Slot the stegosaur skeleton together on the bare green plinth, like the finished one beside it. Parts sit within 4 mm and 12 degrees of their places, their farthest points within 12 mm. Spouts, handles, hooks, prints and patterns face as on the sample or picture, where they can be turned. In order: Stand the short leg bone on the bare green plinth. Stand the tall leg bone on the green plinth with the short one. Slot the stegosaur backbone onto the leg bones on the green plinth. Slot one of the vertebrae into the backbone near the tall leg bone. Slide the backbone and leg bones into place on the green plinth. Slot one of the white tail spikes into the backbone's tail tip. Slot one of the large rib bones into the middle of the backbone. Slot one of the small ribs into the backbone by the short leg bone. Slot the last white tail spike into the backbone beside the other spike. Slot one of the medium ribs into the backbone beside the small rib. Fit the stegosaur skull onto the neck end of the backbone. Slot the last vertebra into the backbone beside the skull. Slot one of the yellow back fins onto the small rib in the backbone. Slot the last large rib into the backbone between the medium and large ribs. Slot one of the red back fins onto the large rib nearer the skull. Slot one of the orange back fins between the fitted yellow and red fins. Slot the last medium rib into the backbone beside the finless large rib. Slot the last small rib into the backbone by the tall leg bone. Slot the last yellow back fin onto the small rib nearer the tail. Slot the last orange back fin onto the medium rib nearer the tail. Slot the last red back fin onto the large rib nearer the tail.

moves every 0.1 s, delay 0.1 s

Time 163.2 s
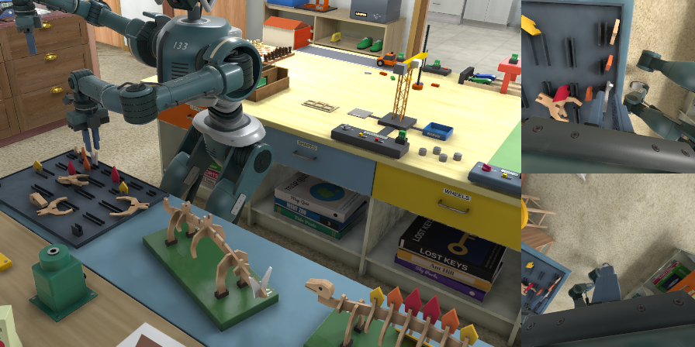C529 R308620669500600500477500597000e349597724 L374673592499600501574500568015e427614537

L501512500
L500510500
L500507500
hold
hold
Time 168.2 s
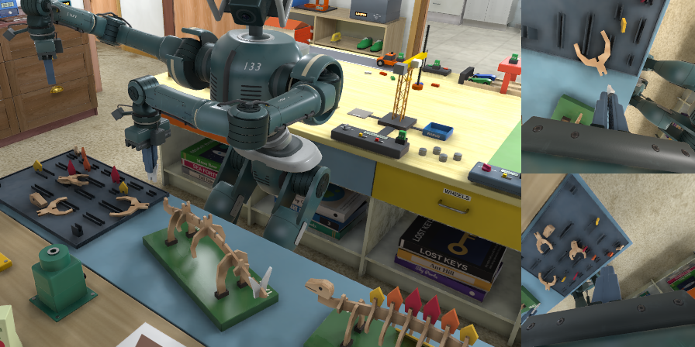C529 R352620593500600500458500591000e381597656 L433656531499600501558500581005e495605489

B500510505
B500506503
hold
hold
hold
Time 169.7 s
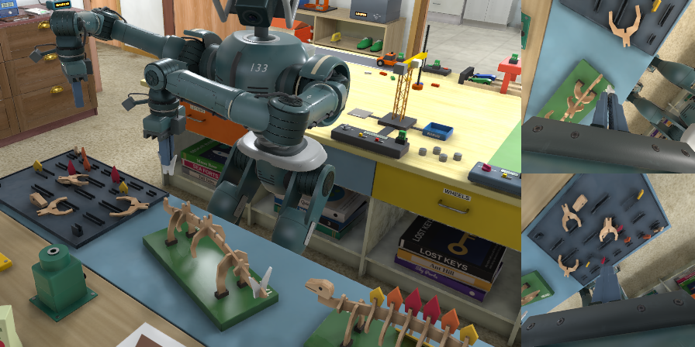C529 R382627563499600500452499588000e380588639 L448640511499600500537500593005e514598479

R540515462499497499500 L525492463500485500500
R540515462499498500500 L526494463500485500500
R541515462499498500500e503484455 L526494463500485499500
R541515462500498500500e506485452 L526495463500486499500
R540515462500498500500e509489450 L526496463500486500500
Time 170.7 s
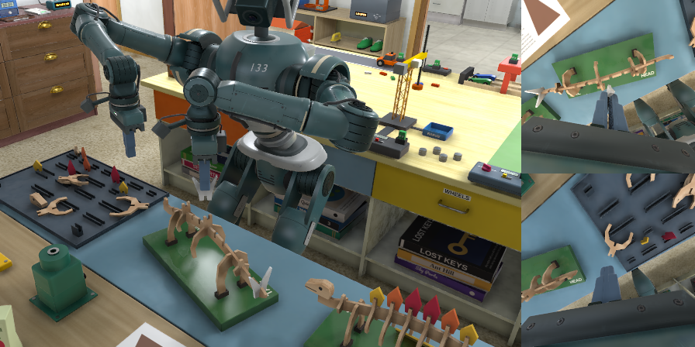C529 R425643523500600500445500583000e386576590 L474634472500600500484500599005e547597472

R540515462 L526498462500485500500
R540516462499498500500 L526500463500485500500
R539516463499497500500 L526503464499486500500
R537515465 L526506463499486500500
R533513470499498500500 L525511464500486500500
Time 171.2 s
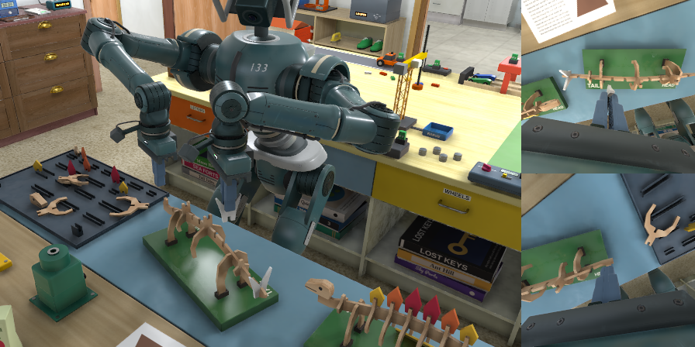C529 R444651505500600501441499581000e401580565 L486633454499600500460499592005e557598473

R527511475 L522517467500487500500
R519509482 L518523474499489499500
R512507488500499500500 L513527481499492499500
R505508494 L508527489500496500500
R502509498 L504523495500498501500
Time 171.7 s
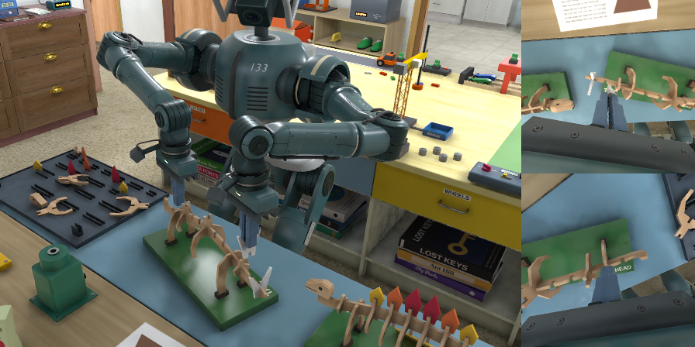C529 R457657493500600501439499579000e413586553 L497644438500600500441500581005e562602474

R500510500 L501518499
R500509500 L500513500
R499505500
hold
R499505500500500500500
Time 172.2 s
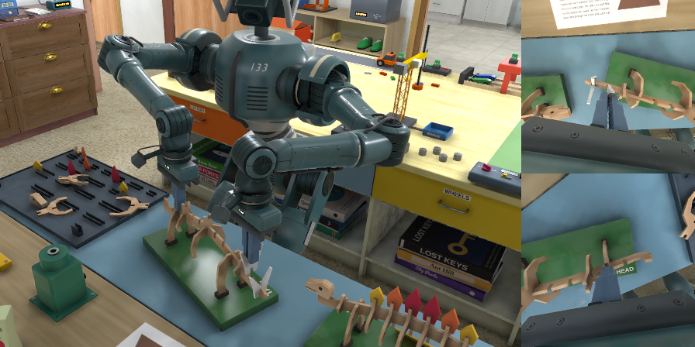C529 R457659493500600500439500579000e414587552 L497651437499600500440499580005e564606474

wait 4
L499501499
hold
hold
hold
L499503500
L499505500
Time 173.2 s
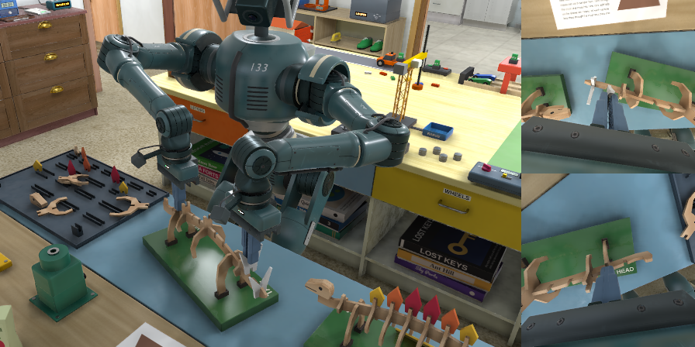C529 R457659493500600499439500579000e414587552 L497651437499600500440499580005e563606474

R499506500 L499507499
L500508499
L500510500
L500510500
L499510499
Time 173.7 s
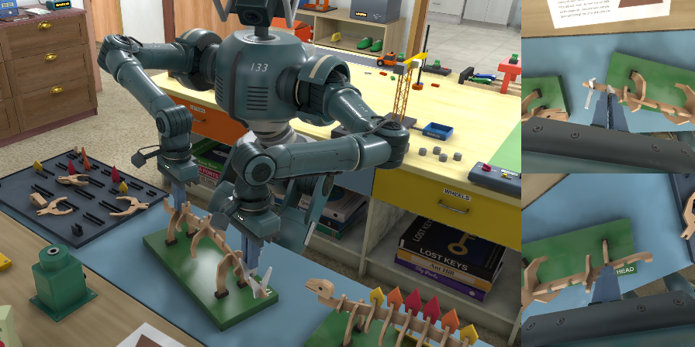C529 R457659493500600499439500579000e414587552 L497655437499600500440500580005e564607474

L500510499
L500510499
L499511500
L499511500
L499510500500500500500
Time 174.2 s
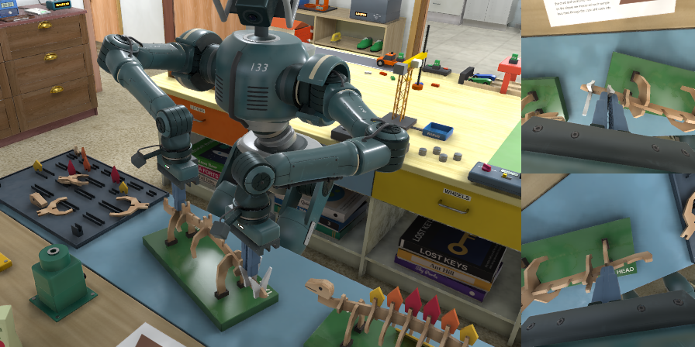C529 R457659493500600499439500579000e414587552 L497660437499600500440500580005e564609474

L499509500
L499511500
L499512500
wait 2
L499506500e499497499
Re502500499 L499502500501500500510
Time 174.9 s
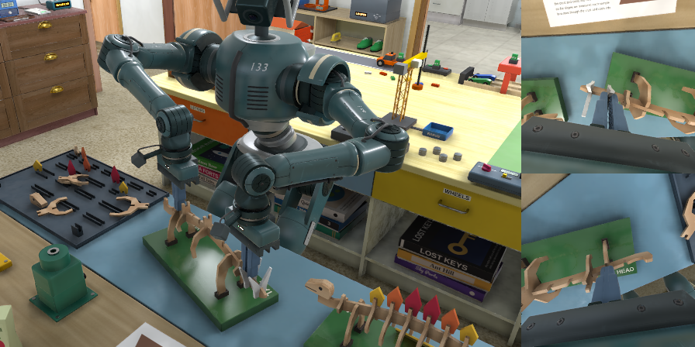C529 R457659493500600499439501580000e414588552 L497660437499600499440500580005e564609474

L499501500
L500500499500500500500
hold
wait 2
R499502500 L500499499
R500498500 L499498499
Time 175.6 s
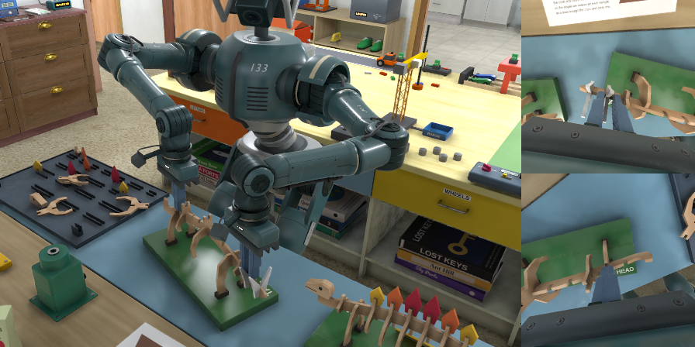C529 R457659493500600499439500579000e414587552 L497660437499600500440500580015e564608474

R500492500 L499495500
R500484500 L500491500
R498474501 L502486500
R494467502500500500540 L504483501
R479472508501500500540 L509481503
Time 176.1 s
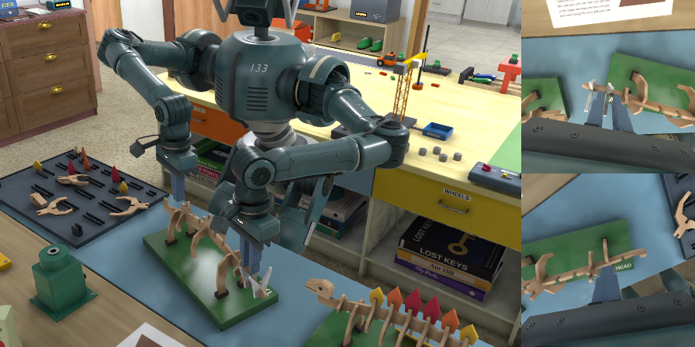C529 R456651493500600500439500579000e414584553 L497655437499600499440500580015e564607474

R464483515502499501540 L516479504
R455498518502499501540 L522478505
R453509519502499501540 L526478506
R453516520502499501540 L529479507
R453518520501499502540 L530481507
